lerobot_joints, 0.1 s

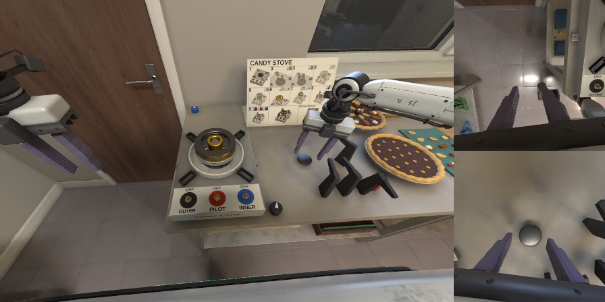R joints 94 56 -103 90 -88 80 -122, 496 -341 51, 0 0 -100, -42 -91 0, 72. L joints 113 70 -96 117 104 -100 -125, 377 320 199, 0 0 -100, 12 -99 0, 44. Torso joints 387. Base. Camera 147 -6 493, 65 -5 -76, -7 -100 0
{"right_j1.pos": 94.2, "right_j2.pos": 56.2, "right_j3.pos": -103.4, "right_j4.pos": 90.1, "right_j5.pos": -87.5, "right_j6.pos": 79.9, "right_j7.pos": -121.9, "right_grip.pos": 56, "left_j1.pos": 113.5, "left_j2.pos": 70.0, "left_j3.pos": -96.5, "left_j4.pos": 117.2, "left_j5.pos": 104.2, "left_j6.pos": -100.2, "left_j7.pos": -125.0, "left_grip.pos": 34, "t1.pos": 387.1, "forward.pos": 0.0, "left.pos": 0.0, "turn_left.pos": 0.0}

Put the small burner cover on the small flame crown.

{"right_j1.pos": 93.4, "right_j2.pos": 56.3, "right_j3.pos": -103.7, "right_j4.pos": 90.0, "right_j5.pos": -88.3, "right_j6.pos": 78.9, "right_j7.pos": -122.0, "right_grip.pos": 56, "left_j1.pos": 113.5, "left_j2.pos": 70.0, "left_j3.pos": -96.5, "left_j4.pos": 117.2, "left_j5.pos": 104.2, "left_j6.pos": -100.2, "left_j7.pos": -125.0, "left_grip.pos": 34, "t1.pos": 387.1, "forward.pos": 0.0, "left.pos": 0.0, "turn_left.pos": 0.0}
